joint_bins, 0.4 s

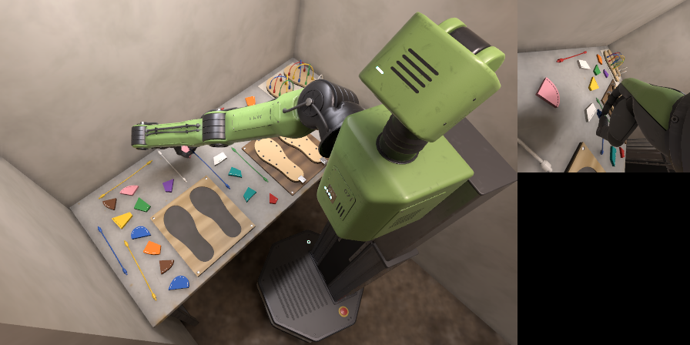R joints 38 34 27 -114 108, 339 -503 100, -31 35 -88, -85 -52 10, 0, tips 18 35 106, 19 54 108, 6 45 64, -10 42 58. Torso joints 846. Base. Camera 379 187 1105, -20 -45 -87, -92 38 1

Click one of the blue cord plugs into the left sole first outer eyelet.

149 133 96 127 70 1 128 128 128 128 127 129 128 128 132 128 127 131 128 128 128 128
